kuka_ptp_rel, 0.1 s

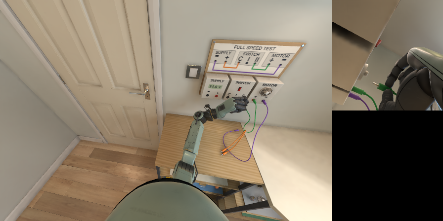R joints 22 27 82 -119 -68 89, 586 -447 279, -5 -100 -6, -13 -5 99, 0, tips 22 44 128, 26 68 130, 8 54 76, -14 52 67. Torso joints 521. Base. Camera 111 1 705, 71 1 -70, 2 -100 0

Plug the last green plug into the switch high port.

PTP_REL {A1 0.01, A2 0.33, A3 -0.56, A4 0.14, A5 -0.04, A6 2.05}
